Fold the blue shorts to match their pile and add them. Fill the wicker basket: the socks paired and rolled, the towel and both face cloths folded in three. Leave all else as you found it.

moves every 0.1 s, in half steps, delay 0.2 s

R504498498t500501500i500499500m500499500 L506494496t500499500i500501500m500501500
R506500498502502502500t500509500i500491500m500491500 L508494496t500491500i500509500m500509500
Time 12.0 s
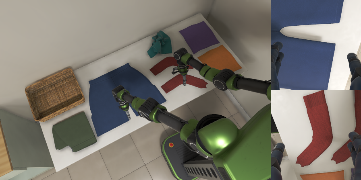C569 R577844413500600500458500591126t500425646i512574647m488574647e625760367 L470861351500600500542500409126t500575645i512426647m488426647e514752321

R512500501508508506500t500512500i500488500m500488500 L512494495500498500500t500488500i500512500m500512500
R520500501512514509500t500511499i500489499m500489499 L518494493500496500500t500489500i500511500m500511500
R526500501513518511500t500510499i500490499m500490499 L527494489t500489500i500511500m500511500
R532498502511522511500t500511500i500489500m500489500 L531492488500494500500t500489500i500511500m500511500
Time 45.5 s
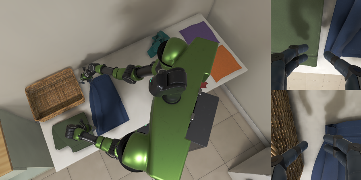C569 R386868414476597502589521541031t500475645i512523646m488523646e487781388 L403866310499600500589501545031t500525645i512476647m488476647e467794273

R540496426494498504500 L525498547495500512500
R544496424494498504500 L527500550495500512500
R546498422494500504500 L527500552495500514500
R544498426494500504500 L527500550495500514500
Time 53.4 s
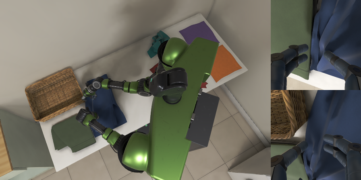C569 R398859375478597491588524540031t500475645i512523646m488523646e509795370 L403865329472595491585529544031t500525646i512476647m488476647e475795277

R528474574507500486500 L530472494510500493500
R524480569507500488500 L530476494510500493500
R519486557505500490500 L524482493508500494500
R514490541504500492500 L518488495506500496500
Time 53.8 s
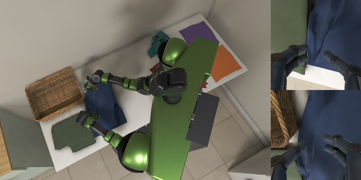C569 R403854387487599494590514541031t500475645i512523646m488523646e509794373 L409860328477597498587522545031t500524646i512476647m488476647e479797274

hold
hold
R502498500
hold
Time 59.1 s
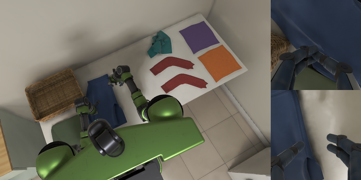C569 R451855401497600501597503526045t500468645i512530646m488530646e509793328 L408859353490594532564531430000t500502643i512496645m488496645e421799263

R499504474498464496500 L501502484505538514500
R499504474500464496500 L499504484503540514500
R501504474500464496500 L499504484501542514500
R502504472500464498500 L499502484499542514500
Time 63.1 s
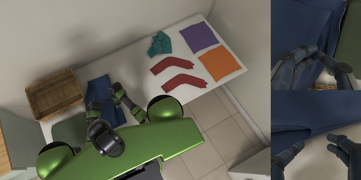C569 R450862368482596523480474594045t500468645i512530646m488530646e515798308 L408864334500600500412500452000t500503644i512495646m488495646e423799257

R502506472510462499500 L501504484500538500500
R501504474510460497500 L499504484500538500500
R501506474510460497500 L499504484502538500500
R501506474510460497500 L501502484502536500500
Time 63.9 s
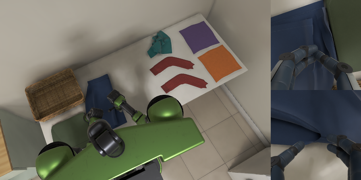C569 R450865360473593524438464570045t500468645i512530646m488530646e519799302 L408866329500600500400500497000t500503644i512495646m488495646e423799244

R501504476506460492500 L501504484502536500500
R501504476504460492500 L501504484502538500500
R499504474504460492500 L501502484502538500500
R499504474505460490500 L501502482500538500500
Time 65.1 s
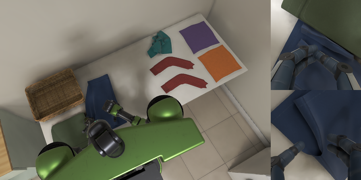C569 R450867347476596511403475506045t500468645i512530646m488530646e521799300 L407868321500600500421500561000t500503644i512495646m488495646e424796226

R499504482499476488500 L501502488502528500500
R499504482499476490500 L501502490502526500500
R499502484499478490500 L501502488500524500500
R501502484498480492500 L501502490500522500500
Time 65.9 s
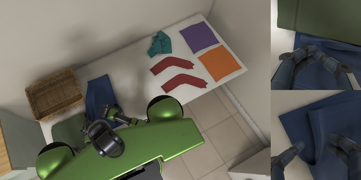C569 R449869340487599504403488477045t500468645i512530646m488530646e518799301 L407869318500600500445500584000t500503644i512495646m488495646e427793220

R501502490498490494500 L500500494502514500500
R500500492498492496500 L500500494502512500500
R500500494500492496500 L500500494500510500500
R500500494500494496500 L502500496500508500500
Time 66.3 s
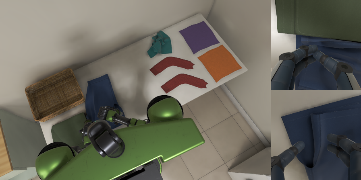C569 R449869338491600502405492470045t500468645i512530646m488530646e517799301 L407869317499600500454500589000t500503644i512495646m488495646e429793218

R500500496500496498500
L502500498
hold
hold
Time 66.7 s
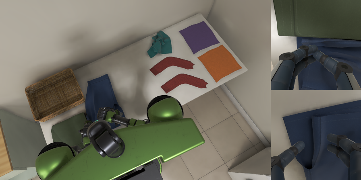C569 R449870338493600502406494466045t500468645i512530646m488530646e516799301 L407870316499600500459500591000t500503644i512495646m488495646e430792218

hold
hold
R504500500
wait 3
R500502498500498502500 L498500504500498498500
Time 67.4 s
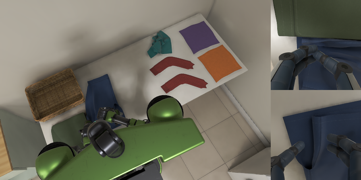C569 R450870338493600502406494466045t500468645i512530646m488530646e517799301 L407870316500600500459500591000t500503644i512495646m488495646e430792218

R496506498502498504500 L495502510502494494500
R494514498 L493506516502490492500
R492518498 L491510520505488488500
R492522500498502498500 L489514519505486488500
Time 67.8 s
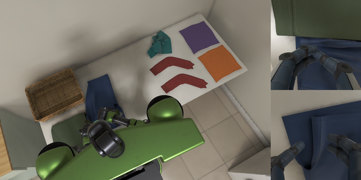C569 R449870338492600502407493465045t500468645i512530646m488530646e517799301 L407870317502600501457500590000t500503644i512495646m488495646e430793218

R494522500498502496500 L489518517505484486500
R496522500498504492500 L491522514505484486500
R498522498498504492500 L494524508505486488500
R498522498496504492500 L498530502502490492500
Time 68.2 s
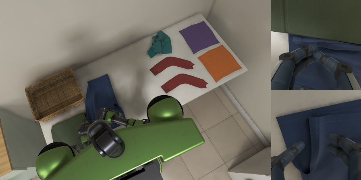C569 R448874338493600502406494466045t500468645i512530646m488530646e514799302 L405873321509600504449501586000t500503644i512495646m488495646e432794223

R502522498496504492500 L500532500502494496500
R500518500498502494500 L502530500t500493497i500504498m500504498
R502514498500502496500 L502524500t500482490i500513493m500513493
R500508498 L502514498t500473482i500521488m500521488
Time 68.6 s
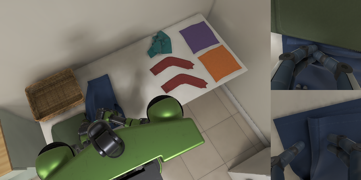C569 R447879338499600500405499468045t500468645i512530646m488530646e510798303 L404878321514599506444503583000t500503644i512495646m488495646e432795226

L502508496500500500500t500474481i500522487m500522487
R500500500500500500500 Lt500477483i500521488m500521488
L500500498m500519489
Lt500479485
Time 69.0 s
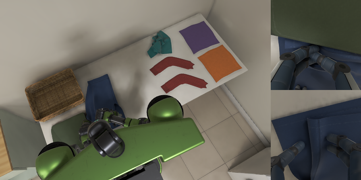C569 R447880337500600500405500469045t500468645i512530646m488530646e508798304 L405881322514599506444503583000t500496641i512498644m488498644e432795227

Rt500504500i500496500m500497500
Rt500505500m500496500
R500500498i500495500
Rt500505500i500496500m500496500
Rt500505500i500496500m500496500
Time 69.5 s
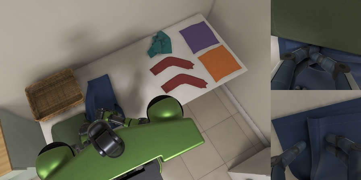C569 R447880338500600500405500469038t500472645i512527646m488527646e508798304 L404881321514599506444503583000t500496641i512498644m488498644e432795227

Ri500496500
R502498498t500505500i500496500m500496500
Rt500504500i500496500
Rt500504500i500496500m500496500
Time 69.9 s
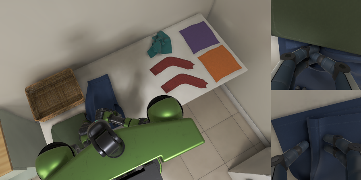C569 R447880337500600500405500469029t500477645i512522646m488523646e508798304 L404881321514599506444503583000t500496641i512498644m488498644e432795227

Rt500504500i500496500
Rt500504500i500496500m500496500
Rt500504500i500496500
Rt500504500i500496500m500496500
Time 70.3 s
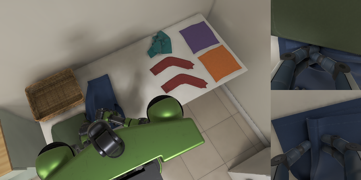C569 R447880337500600500405500469019t500482645i512518646m488519646e508798304 L404881321514599506444503583000t500496641i512498644m488498644e432795227

Rt500504500i500496500
Rt500505500i500495500m500496500
Rt500505500i500495500
Rt500505500i500495500m500496501
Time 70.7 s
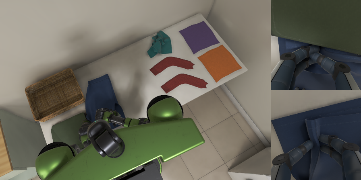C569 R447880337500600500405500469011t500487645i512514647m488516646e508798304 L404881321514599506444503583000t500496641i512498644m488498644e432795227

Rt500506500i500494500m500496501
Rt500506499i500493499m500495500
Rt500506499i500493499m500494499
Rt500506500i500494500m500494500
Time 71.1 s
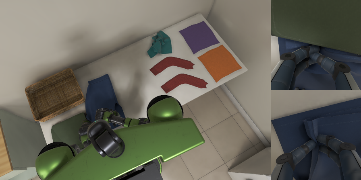C569 R447880337500600500405500469002t500492646i512510647m488512647e508798304 L404881321514599506444503583000t500496641i512498644m488498644e432795227

Ri500494500m500494500
Rt500501499i500492499m500493499
Ri500495498m500491498
Rt500511495i500491495m500492496
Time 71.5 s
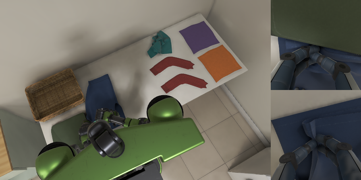C569 R447880337500600500405500469000t500493648i512507649m488509648e508798304 L404881321514599506444503583000t500496641i512498644m488498644e432795227

Rt500524488i500483491m500485492
Rt500534479i500475485m500477486
Rt500535476i500471483m500474484
Rm500474485
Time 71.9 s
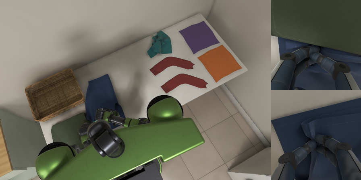C569 R447880337500600500405500469000t500494646i512506648m488506647e508798304 L404881321514599506444503583000t500496641i512498644m488498644e432795227

R500500498
hold
R498500498
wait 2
R500500498
R498500496
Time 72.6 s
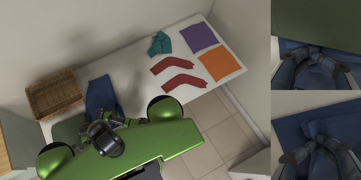C569 R447880337500600500405500469000t500495646i512506648m488506647e507798304 L404881321514599506444503583000t500496641i512498644m488498644e432795227

hold
hold
R500498498
hold
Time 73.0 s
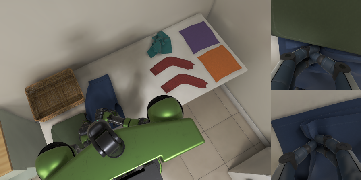C569 R446880337500600500405500469000t500495646i512506648m488506647e507798304 L404881321514599506444503583000t500496641i512498644m488498644e432795227

R498498498
hold
R500500498
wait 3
R502494498498498502500
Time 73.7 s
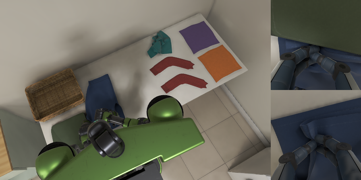C569 R446880337500600500405500469000t500495646i512506648m488506647e507798304 L404881321514599506444503583000t500496641i512498644m488498644e432795227

R504490500498498506500
R506484500495496510500
R510480503495494514500t500533477 L502500498
R514480505493494518500
R522482505493494520500
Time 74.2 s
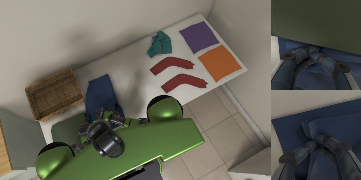C569 R446879337497600499405497468000t500495646i512506648m488506647e509798304 L404881321514599506444503583000t500496641i512498644m488498644e432795227

R526486505491496522500 L502502498
R532490508491496520500
R534494508493496520500
R534496508493496520500
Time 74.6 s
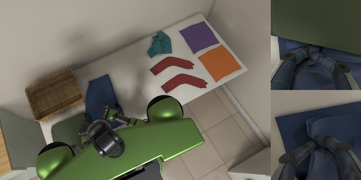C569 R449876338486599493408485465000t500495646i512506648m488506647e518799301 L404881321514599506444503583000t500496641i512498644m488498644e432795227

R534500508493496520500
R532502508493496520500 L500502500
R530504508493496520500
R528506506495496520500
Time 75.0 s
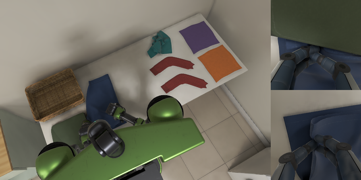C569 R454875339474596488411472464000t500495646i512506648m488506647e526799297 L404881321514599506444503583000t500496641i512499644m488498644e432795227

R524506503495498516500 L500502498
R520504503497498510500
hold
R506500500500500502500m500476486
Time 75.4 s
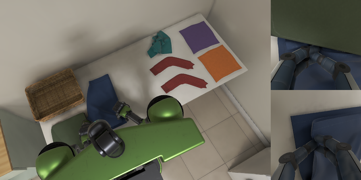C569 R459876341464592483416460463000t500495646i512506648m488505647e531799293 L404881322514599506444503583000t500496641i512498644m488498644e432795227

L500500498
hold
hold
hold
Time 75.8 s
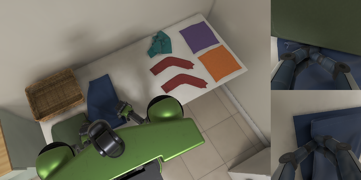C569 R460876341461591483417458463000t500495646i512506648m488504646e532799291 L404882321514599506444503583000t500496641i512499644m488498644e432795227

L500494498
L502488498
L502480500
L504472500
L504468502
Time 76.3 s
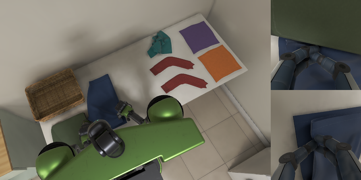C569 R460876341461591483417458463000t500495646i512506648m488504646e532799291 L405880321514599506444503583000t500496641i512499644m488498644e432795227

L506468500500502502500
R504498500 L504470504498504506500
R508498500 L504470508495506510500
R512496503 L501470514495506512500
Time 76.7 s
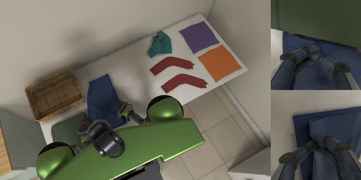C569 R460876341462591483417458463000t500495646i512506648m488504646e532799291 L405875322513599506445502583000t500496641i512499644m488498644e432795225

R516498503 L499470518495506514500t500486490i500513493m500514493
R518498503 L499474522495508514500t500492494i500508496m500509496
R518498503 L499476524495508514500t500497497i500504498m500504498
R516500503 L497480522495506510500t500502500i500499500m500499500
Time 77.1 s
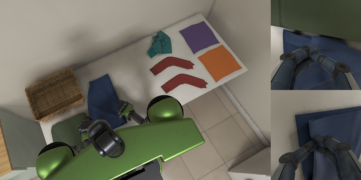C569 R462876342462591483417458463000t500495646i512506648m488504646e533799291 L405870324506600503448501585000t500497641i512498644m488498644e430795225

R516500503 L497484516498504508500t500506502i500496502m500496502
R516504503 L500490508
R516504503 Lt500505502i500497501m500497501
R514504503 Li500497501
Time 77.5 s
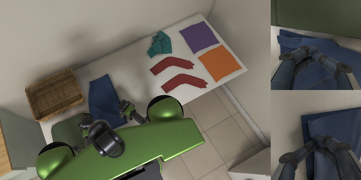C569 R465876342462591483417458463000t500495646i512506648m488504646e534799289 L404867328500600500451500587000t500500642i512496645m488496645e428796229

R512504501 Lm500497501
R508502500 Lt500505501
Li500496501
hold
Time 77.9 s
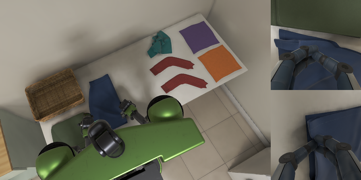C569 R467877343462591483417458463000t500495646i512506648m488504646e534798288 L404867328500600500451499587000t500500642i512496645m488495645e427796229

Lm500497501
hold
Lt500495498i500504498m500504498
Lt500483491i500514493m500514493
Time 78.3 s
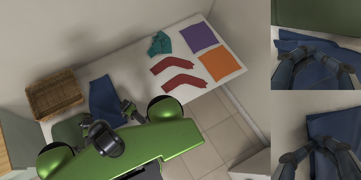C569 R467877343462591483417458463000t500495646i512506648m488504646e534798288 L404867328500600500451499587000t500505643i512493646m488493646e427796229

Lt500474483i500522488m500522488
Lt500478485i500519489m500519489
Lt500487492i500513494m500512494
Lt500494496i500507497m500507497
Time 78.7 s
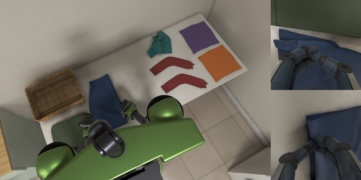C569 R467877343462591483417458463000t500495646i512506648m488504646e534798288 L404867328500600500451499587000t500497639i512498644m488498644e427796229

Lt500499500i500502500m500502500
Lt500505502i500497501m500497501
Lt500507503i500495502m500495502
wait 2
Lt500504502
Lt500494498i500506498m500505498
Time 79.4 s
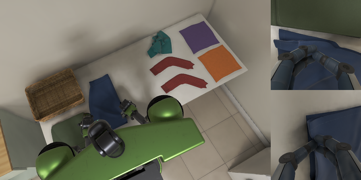C569 R467877343462591483417458463000t500495646i512506648m488504646e534798288 L404867328500600500451499587000t500503642i512493646m488493646e427796229

Lt500482490i500515492m500515492
L504500498t500474482i500522487m500522487
L508500494t500480487i500518490m500518490
L516500493t500489494i500511495m500511495
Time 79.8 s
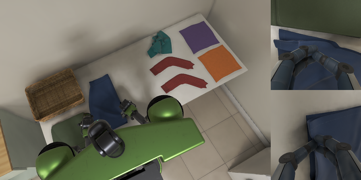C569 R467877343462591483417458463000t500495646i512506648m488504646e534798288 L404867328500600500451499587000t500499640i512496645m488496645e427796229

L523500489t500496498i500506498m500505498
L531502486500498500500t500501500i500501500m500501500
L537502484t500507503i500496502m500496502
L543504482500496500500t500507503i500496502m500495502
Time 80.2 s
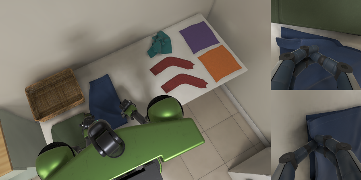C569 R467877343462591483417458463000t500495646i512506648m488504646e534798288 L407867327500600500451499587000t500498640i512497645m488497645e427796228

L543506482500496500500
L543508480500496500500i500497501
L541510480500496498500
L539514482500496498500t500489495i500509496m500510496
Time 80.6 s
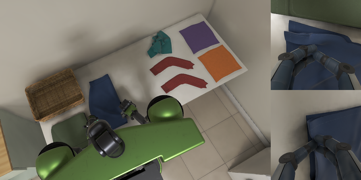C569 R467877343462591483417458463000t500495646i512506648m488504646e534798288 L414868324499600500449499586000t500504642i512493646m488493646e424795225

L537516482t500478487i500519490m500519490
L535524482500498500500t500475483i500522488m500522488
L533534482t500484490i500515492m500514492
L527538483t500492495i500508496m500508496
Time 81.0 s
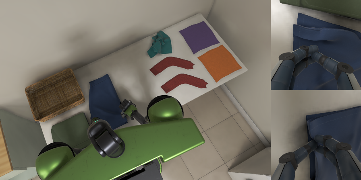C569 R467877343462591483417458463000t500495646i512506648m488504646e534798288 L421870321500600500447500585000t500498640i512497645m488497645e420795223

L521536485t500498499i500503499m500503499
L505526484t500504502i500498501m500498501
L485518481t500508503i500495502m500495502
L467510478t500507503
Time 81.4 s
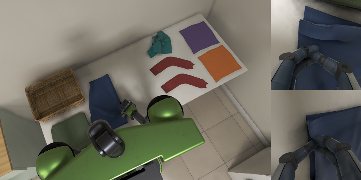C569 R467877343462591483417458463000t500495646i512506648m488504646e534798288 L426877318500600500447500585000t500498640i512497645m488497645e416794223

L455504475
L449500475t500502502i500498501m500498501
L447498475t500487495i500509496m500509496
L455498477t500476486i500519490m500519490
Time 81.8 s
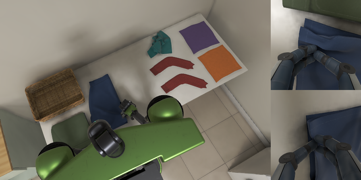C569 R467877343462591483417458463000t500495646i512506648m488504646e534798288 L420879315500600500447500585000t500505643i512493646m488493646e418793220

L467494484t500474482i500522487m500522487
L478486491t500478485
L486476497t500481487m500519490
L492468502i500519490
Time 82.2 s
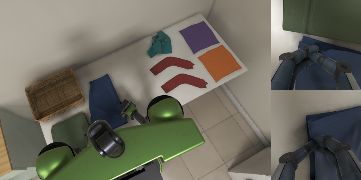C569 R467877343462591483417458463000t500495646i512506648m488504646e534798288 L412878311500600500447500585000t500496639i512497644m488497644e424792216

L496464504t500481487
L496466504
L498472502t500480487m500519489
L500480500t500482487i500519489
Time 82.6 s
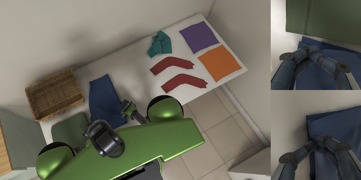C569 R467877343462591483417458463000t500495646i512506648m488504646e534798288 L411873312500600500447500585000t500495640i512498644m488498644e426791214

Lt500487491i500514492m500514492
L500496500t500493495i500510495m500509495
Lt500498498i500505498m500505498
Lt500504501i500500501m500500501
